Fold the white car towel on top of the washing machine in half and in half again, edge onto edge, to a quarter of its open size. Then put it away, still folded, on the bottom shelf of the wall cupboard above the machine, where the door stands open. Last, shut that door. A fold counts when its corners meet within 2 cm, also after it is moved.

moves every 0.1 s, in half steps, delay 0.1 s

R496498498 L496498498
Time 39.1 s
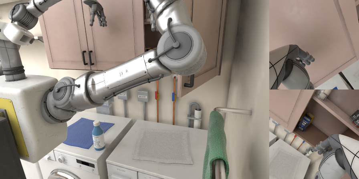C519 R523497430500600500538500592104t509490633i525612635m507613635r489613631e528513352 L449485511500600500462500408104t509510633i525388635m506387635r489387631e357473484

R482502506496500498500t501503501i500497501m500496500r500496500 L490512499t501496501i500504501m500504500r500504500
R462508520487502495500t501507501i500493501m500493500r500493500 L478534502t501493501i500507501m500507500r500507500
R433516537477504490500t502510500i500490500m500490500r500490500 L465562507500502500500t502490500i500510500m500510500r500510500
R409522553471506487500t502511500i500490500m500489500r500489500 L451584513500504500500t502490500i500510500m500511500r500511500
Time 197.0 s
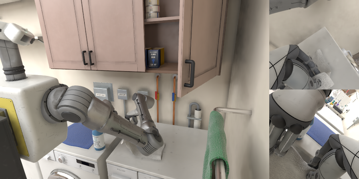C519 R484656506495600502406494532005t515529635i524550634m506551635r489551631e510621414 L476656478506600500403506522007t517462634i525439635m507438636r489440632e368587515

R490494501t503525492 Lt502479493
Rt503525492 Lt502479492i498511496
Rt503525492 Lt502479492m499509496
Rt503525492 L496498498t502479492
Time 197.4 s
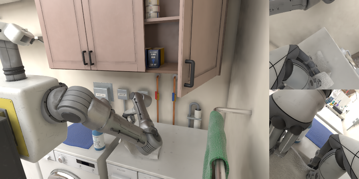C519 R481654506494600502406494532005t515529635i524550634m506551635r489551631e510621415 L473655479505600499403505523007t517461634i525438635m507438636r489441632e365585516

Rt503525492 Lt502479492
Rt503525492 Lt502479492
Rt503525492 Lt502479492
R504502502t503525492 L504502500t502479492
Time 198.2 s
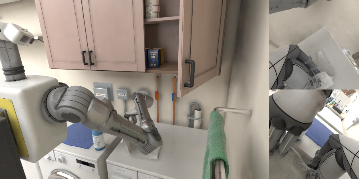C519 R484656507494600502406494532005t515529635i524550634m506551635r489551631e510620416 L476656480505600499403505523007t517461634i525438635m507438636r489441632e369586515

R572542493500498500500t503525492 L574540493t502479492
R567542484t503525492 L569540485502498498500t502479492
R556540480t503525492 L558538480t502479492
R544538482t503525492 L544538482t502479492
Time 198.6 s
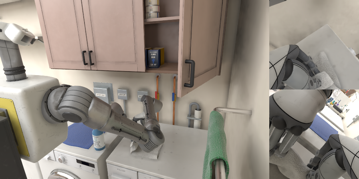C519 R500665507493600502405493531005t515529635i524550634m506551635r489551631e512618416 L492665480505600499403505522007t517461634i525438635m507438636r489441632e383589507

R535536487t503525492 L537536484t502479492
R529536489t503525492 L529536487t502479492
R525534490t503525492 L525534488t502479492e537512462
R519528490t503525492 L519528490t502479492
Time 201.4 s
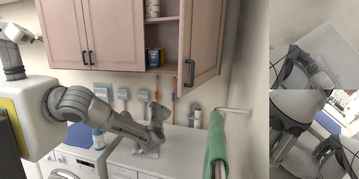C519 R511676503494600502405494531063t512512634i524593634m506589635r489587632e513617415 L505676475505600499402505521042t514478634i525420635m506421635r489421632e397594494

R498488500 L496490498
R496490500 L496490498
hold
hold
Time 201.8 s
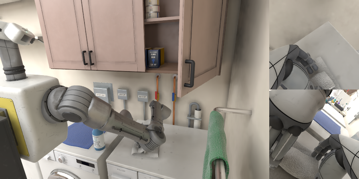C519 R511675503494600502405494531060t512513634i524589635m507589635r489589631e513617415 L505674475505600500402505521040t514477634i524422635m506421635r489421632e397593495

hold
R498476498t500497500i501502500m500502500r500503500 L496476498
R496458496500500498500t499495500i501504500m500505500r500505500 L494458499500498500500
R490454497497498490500 L482460500500490500500
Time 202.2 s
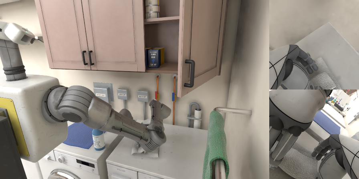C519 R511672503494600502405494531062t512512634i525590635m507590635r489591631e514617415 L505672476505600500402505521040t514477634i524422635m506421635r489421632e396593495

R480468498494494480500 L468476499500478502500
R474480501494492475500 L458490502498470502500
R472486501493494473500 L456498504498466502500
R472490499492494475500 L458502502500466502500
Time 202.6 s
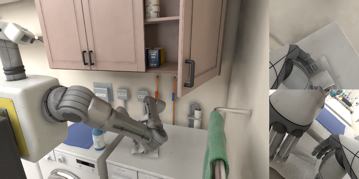C519 R509667503508600498404508528069t512509634i525593635m507594635r488594631e515615415 L499667476504600500400504505040t514477634i524422635m506421635r489421632e390595499

R474490497492494475500 L460502502500468502500e470534499
R480492498494494480500 L468500499500474502500
R484494498497496486500 L476500500500482502500
R490496499497498492500 L486498499
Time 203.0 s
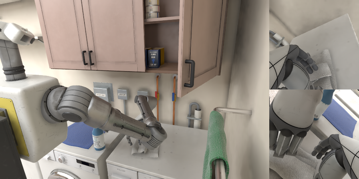C519 R505665503524597494406524523069t512508634i525593635m507594635r488594631e515615416 L492668477503600500401503484040t514477634i525422635m506421635r489421632e382603499

L494498501500496500500
hold
L498498498500500500500
hold
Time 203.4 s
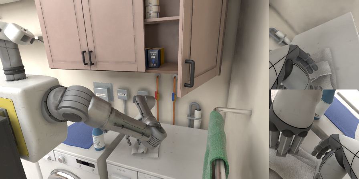C519 R504665503526596493406527523069t512508634i525593635m507594635r488594631e515614417 L491668477503600500402503481040t514477634i525422635m506421635r489421632e381605499

hold
R496506496500498500500 L492508499501506506500
R493516495500496500500 L486518501499512514500
R491526491500494500500 L478528504498518520500
R491530491500492500500 L474532504498522524500
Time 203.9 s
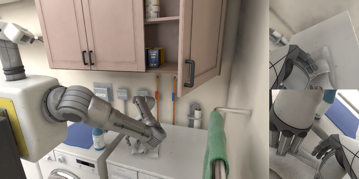C519 R504667502526596494406527521069t512508634i525593635m507594635r488594631e514615417 L490670477498600500401498485040t514477634i525422635m506421635r489421632e382602499

R493532491500492500500 L476532502498520522500
R493530493500494500500 L480528502498516518500
R499534492 L488528501499510512500
R505536493 L494528499
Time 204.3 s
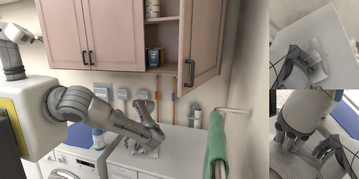C519 R503673501526596495405526517069t512508634i525593635m507594635r488594631e513617416 L485677478483599500401483499040t514477634i525422635m506421635r489421632e387597500

R524524494 L496518498
R537508492
R545500490 Li501499500
R543500490i499500500
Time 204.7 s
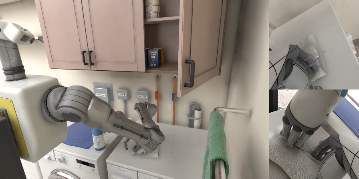C519 R507678500526597495405526516069t512508634i525594635m507594635r488594631e513617415 L485680478481598501402481501040t514477634i524422635m506422635r489421632e388597499

R527498493 L496504498
R510498497 Lm501500501
Rm499498501 Li500498501m501501501
Ri500498501
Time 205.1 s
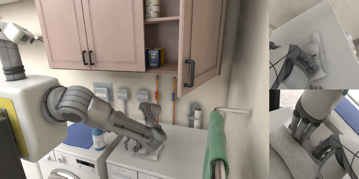C519 R513678498525597495405526516071t512508634i525595635m507595635r489594631e515616415 L485680478481598501402481501040t514477634i525423635m506420635r489421632e388598499

Li500497501
R500496496500504498500m499497500
R503494494500506498500i500498500 Lm501502500
R511494487500510498500
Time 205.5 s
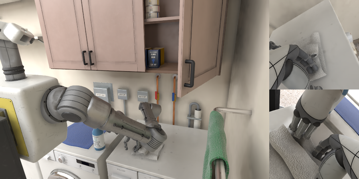C519 R513678498525597495405526517070t512508634i525594636m507595636r489594631e515616414 L485680478482598501402482501040t514477634i525422636m506420636r489421632e388598499

R520494482500512498500
R526496477500514498500 Li501496500
R528498477500516500500 Lm500501500
R528498479500514500500m500499499
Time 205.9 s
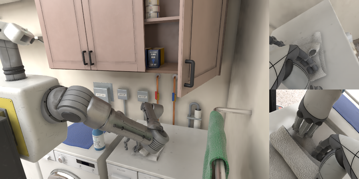C519 R517677495526596493407527524069t512508634i525593636m506593636r489594631e517616410 L485680478481598501402481501040t514477634i525423635m507421636r489421632e388598499

R526496481500512500500
R513498487500508498500i500500499 Li500496501
Rm500501500
R498498498i500501500
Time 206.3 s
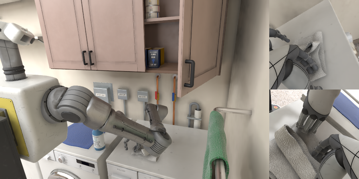C519 R523677491525596491409527532068t512508634i525593636m506592635r489594631e518615406 L485680478481598501402481501040t514477634i525422635m507421636r489421632e388598499

Li500495501
Lm499501500
Rm501501501 Lm499501499r500500499
hold
R500500500 Li501495500
hold
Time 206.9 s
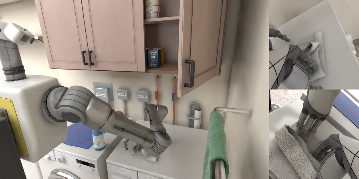C519 R523677491525596490409527532070t512508634i525594636m507594636r489594631e518615406 L485680478481598501402481501040t514477634i524422636m506422635r489421631e388598499

Lr500500501
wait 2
R513496489500504500500 Lm501501501
R528496477500508500500i500499500m500500499 Li501496501
R539496468500510500500m499499499
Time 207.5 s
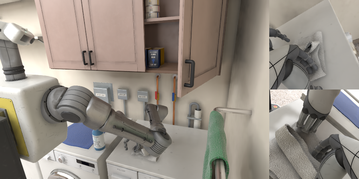C519 R524677491525596490409527533070t512508634i525594636m507594636r489594631e519615406 L485680478481598500402481501040t514477634i525421635m506422635r489421632e388598499

R541498466500510500500
R543498468500508500500
R545498470500506500500 Li501495501m500499500
R545498470500506500500
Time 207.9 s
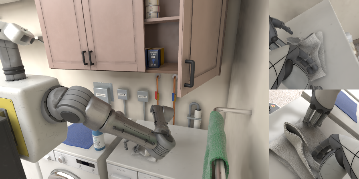C519 R532677485524596489412526539069t512508634i525593636m506594635r489594631e522614400 L485680478481598501402481501040t514477634i525422635m507422635r489421631e388598499

R545498468500506498500 Lr500499500
R545496470500504498500
R543494472500504500500
R540482476502502504500 Lm500501500
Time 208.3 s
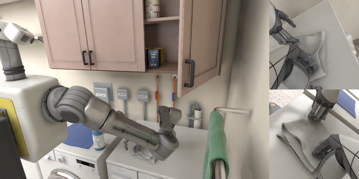C519 R542677479524596488413527542069t512508634i525594636m506594635r489594631e524612396 L485680478481598501402481501040t514477634i525421635m507421635r489421631e388598499

R532470483505500510500 Li500496501
R523464488507500511500
R513466493507500511500
R506478495503500508500
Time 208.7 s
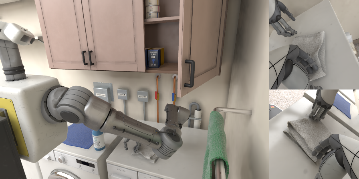C519 R549672475518598491412520544069t512508634i525593636m506594635r489594631e527608394 L485680478481598501402481501040t514477634i525422636m507421635r489421631e388598499

hold
Lm499501501
hold
R498496498500502500500t500501500i500499500m500498501r500498500 L496502498
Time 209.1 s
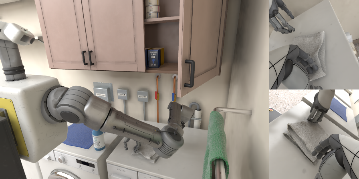C519 R550670475515599492412517544069t512508634i525593636m506594635r489594631e527607394 L485680478481598500402481501040t514477634i525421636m506421636r489421631e388598499

R496488496502508500500t501505500i500495500m500495501r500495500 L496492498
R495480492502516502500t501508500i500492500m500492500r500492500 L496480498e507486505
R493470489504526502500t502510500i500490500m500490500r500490500 L498468498i501496500m500500499e505478510
R489466485504534504500t501504500i500495500m501495500r500495500 L500460498500498498500e503476512
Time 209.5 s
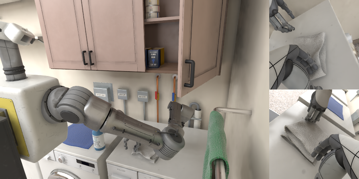C519 R550668474513599492415516551058t513514634i525587636m506587635r489588631e528607391 L485678478481598500402481501041t514477634i525419636m506422636r489420631e387596500

R483472486506538503500t501503500i500495500m501495500r500495500e492516455 L502466496499494494500i500502499m501499499
R477486486506538503500t500503500r500497500 L501482494501488490500i499504500
R471496487504538502500 L503492494501486488500
R471498487504538502500i500498500 L505494493501484488500i500502500
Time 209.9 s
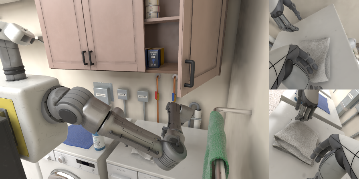C519 R546663471509599493431512572047t513519634i525581636m507581635r489582631e527610381 L486673477486599500401486495041t514477634i525420636m507421635r489420631e386595502

R472498485506540503500t500509499i500494499m499497499 L507494493499486488500
R472498485506540503500t500501500i500499500m500499500 L507494491501486486500
R470496485506538503500i500501500 L505492493501486486500
R469496487506538501500m500501500 L505494493501486486500
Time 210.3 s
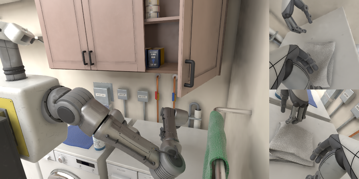C519 R541663469505600494454508588039t514523634i525578635m507580635r489581631e523614370 L488672476495600499401495485040t514477634i525421636m507421635r489420631e383600500

R470496485506538501500i500502500m500501500 L505494493501486488500
R470498485504538504500 L507494491501486488500
R470498485504538504500 L507494491501486486500
R471498487504538502500 L505494493501484486500
